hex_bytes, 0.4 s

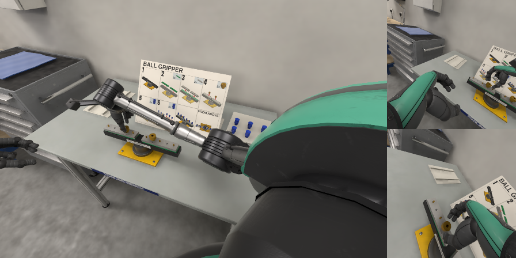R -261 438 469, 1 100 -2, -28 2 96, 36, tips 15 21 124, 24 72 125, 7 72 126, -10 41 65, -22 40 58. L -455 384 283, 66 64 39, 51 0 -86, 40, tips 15 -19 124, 24 -75 125, 7 -74 125, -10 -40 66, -22 -39 59. Base. Head -42 43. Camera 567, 1 70 72, 100 -2 0

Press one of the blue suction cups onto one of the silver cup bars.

8017FF7748008008009FB8008008008008008008008008007FD7F480A8067F1812800800800800800800945800800800800800800800800800800800800800800800800800800800800
